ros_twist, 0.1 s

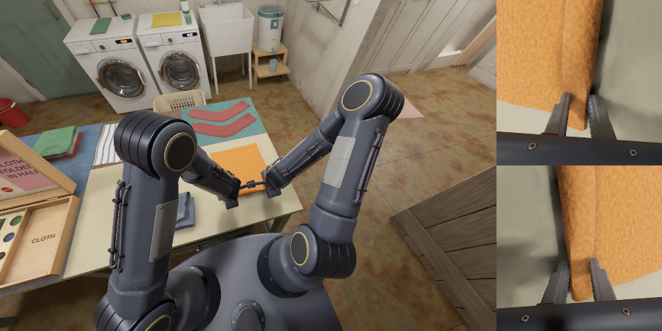R 376 -203 839, 33 0 -95, 95 0 33, 24. L 377 -33 839, 32 0 -95, -95 0 -32, 22. Base. Head -16 56. Camera 41 -21 1557, 54 -16 -83, -28 -96 0

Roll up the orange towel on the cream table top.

right_twist: {linear: {x: 0.000, y: 0.001, z: 0.003}, angular: {x: 0.00, y: 0.00, z: 0.00}}
right_gripper: {position: 0.021}
left_twist: {linear: {x: 0.002, y: 0.004, z: -0.006}, angular: {x: 0.00, y: 0.00, z: 0.00}}
left_gripper: {position: 0.020}
cmd_vel: {linear: {x: 0.000, y: 0.000}, angular: {z: 0.00}}
head: {pan: 0.00, tilt: 0.00}
